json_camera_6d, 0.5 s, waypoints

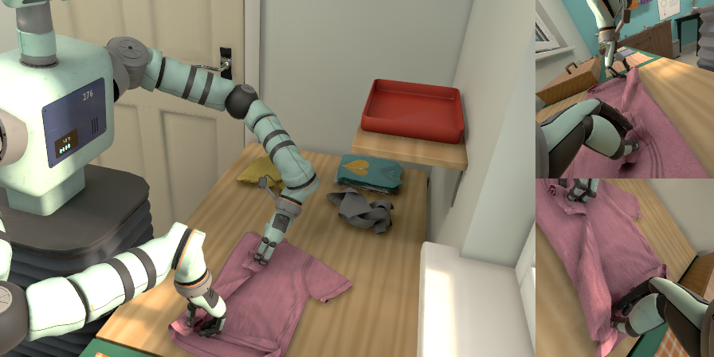R -135 284 868, -44 74 51, 89 45 13, 13, tips 13 26 105, 18 52 106, 3 52 105. L -19 178 1051, -41 75 51, 13 -51 85, 14, tips 13 -26 104, 18 -53 105, 3 -53 105. Base. Camera 723, 2 -85 -52
{"right": {"position": [-0.135, 0.284, 0.868], "rotation": [0.133, -0.510, 0.850, 0.886, 0.446, 0.129], "gripper": 0.013, "thumb": [0.013, 0.026, 0.105], "index": [0.018, 0.052, 0.106], "middle": [0.003, 0.052, 0.105]}, "left": {"position": [-0.019, 0.178, 1.051], "rotation": [-0.904, -0.413, -0.111, 0.128, -0.510, 0.851], "gripper": 0.014, "thumb": [0.013, -0.026, 0.104], "index": [0.018, -0.053, 0.105], "middle": [0.003, -0.053, 0.105]}, "base": [0.000, 0.000, 0.000]}

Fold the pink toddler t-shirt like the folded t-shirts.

{"right": {"position": [-0.111, 0.284, 0.859], "rotation": [0.132, -0.512, 0.849, 0.933, 0.353, 0.068], "gripper": 0.023, "thumb": [0.013, 0.020, 0.105], "index": [0.018, 0.058, 0.106], "middle": [0.003, 0.058, 0.105]}, "left": {"position": [0.012, 0.183, 1.043], "rotation": [-0.965, -0.260, -0.030, 0.112, -0.513, 0.851], "gripper": 0.024, "thumb": [0.013, -0.021, 0.104], "index": [0.018, -0.058, 0.105], "middle": [0.003, -0.058, 0.105]}, "base": [0.000, 0.000, 0.000]}
